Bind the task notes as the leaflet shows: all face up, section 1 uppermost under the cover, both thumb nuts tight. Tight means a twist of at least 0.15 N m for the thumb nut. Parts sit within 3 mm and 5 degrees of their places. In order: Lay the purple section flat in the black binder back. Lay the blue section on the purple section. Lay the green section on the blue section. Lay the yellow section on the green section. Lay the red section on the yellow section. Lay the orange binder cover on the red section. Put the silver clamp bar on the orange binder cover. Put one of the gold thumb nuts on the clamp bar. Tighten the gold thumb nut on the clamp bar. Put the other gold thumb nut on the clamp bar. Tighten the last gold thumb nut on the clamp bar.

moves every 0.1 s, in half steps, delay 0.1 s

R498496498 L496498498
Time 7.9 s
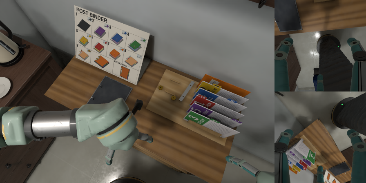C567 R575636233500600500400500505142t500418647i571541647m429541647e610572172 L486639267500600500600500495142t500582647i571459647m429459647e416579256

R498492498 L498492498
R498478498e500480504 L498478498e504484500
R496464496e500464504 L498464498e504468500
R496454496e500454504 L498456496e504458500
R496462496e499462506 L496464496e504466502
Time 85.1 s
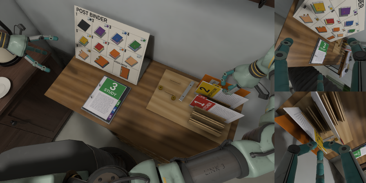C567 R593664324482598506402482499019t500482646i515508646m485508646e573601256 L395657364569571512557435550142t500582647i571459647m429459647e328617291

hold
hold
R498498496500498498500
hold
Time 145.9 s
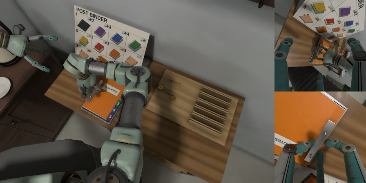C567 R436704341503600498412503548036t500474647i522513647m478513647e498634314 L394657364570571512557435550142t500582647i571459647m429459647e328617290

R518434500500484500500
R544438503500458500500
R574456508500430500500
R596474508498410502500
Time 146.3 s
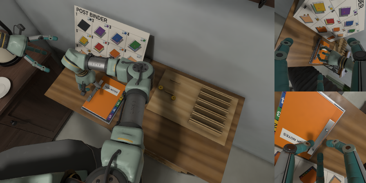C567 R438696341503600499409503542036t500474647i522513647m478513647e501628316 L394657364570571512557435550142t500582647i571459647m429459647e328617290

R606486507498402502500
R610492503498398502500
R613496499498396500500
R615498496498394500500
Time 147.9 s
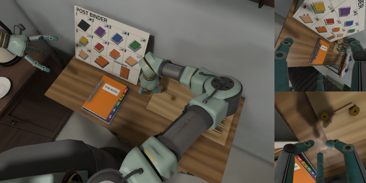C567 R510696336501600501513501401036t500474647i522513647m478513647e556607288 L395657364570571512557435550142t500582647i571459647m429459647e328617290

R634516468498394500500
R634516471498394500500
R611514477500412500500
R572508485500442500500
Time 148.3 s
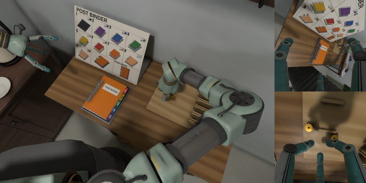C567 R534700331500600500570500428036t500474647i522513647m478513647e563605277 L395657364570571512557435550142t500582647i571459647m429459647e328617290

R535502492
hold
hold
hold
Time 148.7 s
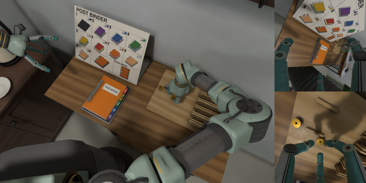C567 R543701329500600500585500448036t500474647i522513647m478513647e565605273 L395657364570571512557435550142t500582647i571459647m429459647e328617290

hold
R498522498
R498544498e483514530
R496552498e481516532
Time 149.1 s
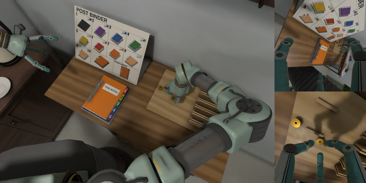C567 R544702329500600500585500448036t500474647i522513647m478513647e565605273 L395657364570571512557435550142t500582647i571459647m429459647e328617291

R498542500e483516528
R498524498
hold
hold
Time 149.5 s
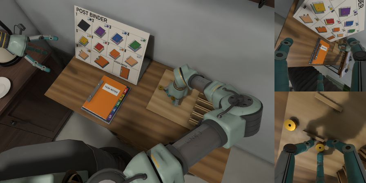C567 R543709330500600500585500448036t500474647i522513647m478513647e563607276 L395657364570571512557435550142t500582647i571459647m429459647e328617290

hold
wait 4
R496496498
R494494497
hold
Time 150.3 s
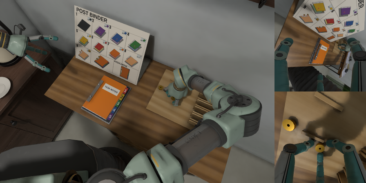C567 R543710329500600500585500448036t500474647i522513647m478513647e563608276 L395657364570571512557435550142t500582647i571459647m429459647e328617290

hold
R498496498
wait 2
Rt500506500i495497500m505497500
hold
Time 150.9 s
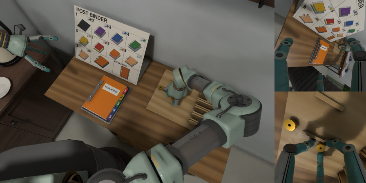C567 R543710329500600500585500448036t500474647i522513647m478513647e563608276 L395657364570571512557435550142t500582647i571459647m429459647e328617290

Rt500506500i495497500m505497500
Rt500501499i498499499m502499499
Rt500506498i493496497m508496497
Rt500511495i487492493m513493493
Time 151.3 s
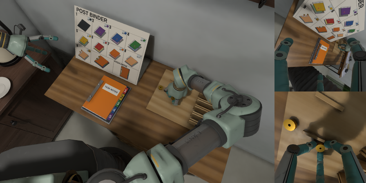C567 R543710329500600500585500448023t500480646i517510646m483510647e563608276 L395657364570571512557435550142t500582647i571459647m429459647e328617290

Rt500515493i482490490m518490490
Rm518490490
Rt500512494m517490490
Rt500512495i484492492m516490491
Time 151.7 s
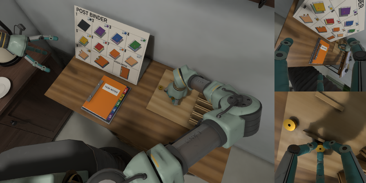C567 R543710329500600500585500448018t500483645i515508645m485509646e563608276 L395657364570571512557435550142t500582647i571459647m429459647e328617290

Rt500511495
hold
Ri485493492m515491492
Rt500511495i486493492
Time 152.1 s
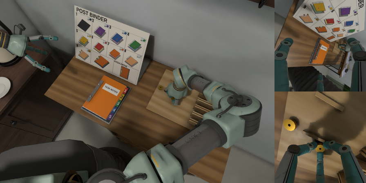C567 R543710329500600500585500448018t500483646i515508646m485509646e563608276 L395657364570571512557435550142t500582647i571459647m429459647e328617290

Ri486493493
R498492498t500510496i487494493m514492493
R498482498
R496466498500498498500
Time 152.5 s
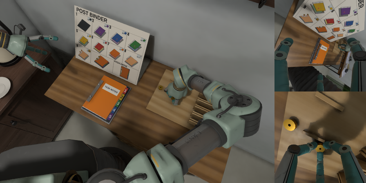C567 R543710329500600500585500448018t500483646i515508646m484509646e563608276 L395657364570571512557435550142t500582647i571459647m429459647e328617290

R490444499500494498500t500509496i488494494m513493493
R468440503500478500500
R428450513500450500500t500508497i489495495m512493494
R393468519500424500500
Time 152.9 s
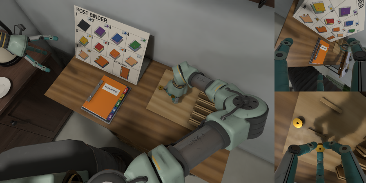C567 R541702330500600500588500453019t500483646i514509646m484509646e564605275 L395657364570571512557435550142t500582647i571459647m429459647e328617290

R371480523500406500500i490495495m512494494
R365486526500400500500t500507496m511494494
R363488524500398500500t500507497i491496496m511494495
R363488524500398500500t500506497m510495495
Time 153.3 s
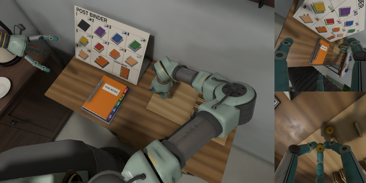C567 R522699334500600500600500500019t500483646i515509646m484509646e559604283 L394657364570571512557435550142t500582647i571459647m429459647e328617290

R363488524500398500500t500507497m511494495e420486592
R363486524500398500500i490496495e410488593
R361488524500400500500
R361486524500400500500
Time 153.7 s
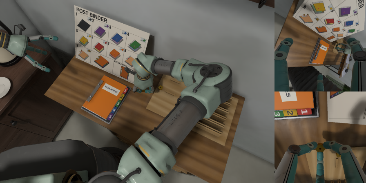C567 R500698338500600500585500553019t500483646i515509646m484509646e548602296 L395657364569571512557435550142t500582647i571459647m429459647e328617290

R361488524500400500500
R363488524500398500500
R363488524500398500500
R363488524500398500500
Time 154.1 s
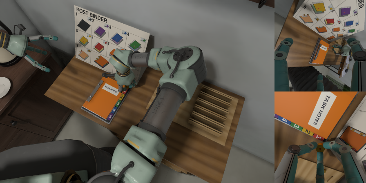C567 R481697341500600500551500586019t500483646i514509646m484509646e532601309 L394657364570571512557435550142t500582647i571459647m429459647e328617290

R363488524500398500500
R363488526500398502500
R363488526500398502500
R379496522502410502500
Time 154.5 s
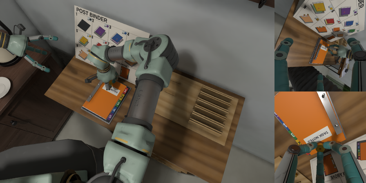C567 R457695346500600500491500600019t500483646i514509646m484509646e514600318 L394657364570571512557435550142t500582647i571459647m429459647e328617290

R410510515502432500500
R445520506502458500500
hold
hold
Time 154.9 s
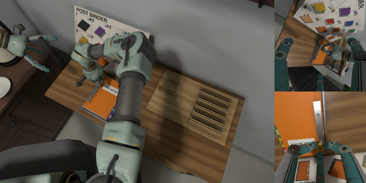C567 R444697348500600500458500591019t500483646i514509646m484509646e498601321 L394657364570571512557435550142t500582647i571459647m429459647e328617290

hold
hold
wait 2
Ri491496496m512495494
hold
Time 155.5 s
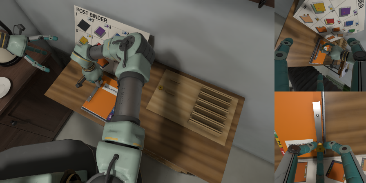C567 R442698348500600500454500589019t500483646i514509646m484509646e497602321 L394657364570571512557435550142t500582647i571459647m429459647e328617290

R504498496
hold
hold
hold
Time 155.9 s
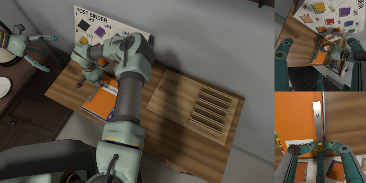C567 R442698348500600500454500589019t500483646i515509646m485509646e497602321 L394657364570571512557435550142t500582647i571459647m429459647e328617290

hold
R500504498498500498500
R502508498496500496500
R500512498
R502510498
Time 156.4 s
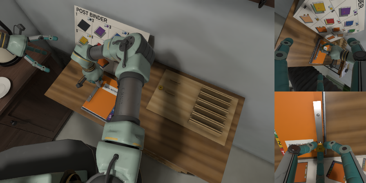C567 R443699348501600500454501589019t500483646i515509646m485509646e496602321 L394657364570571512557435550142t500582647i571459647m429459647e328617290

R502508498
R502508498
hold
hold
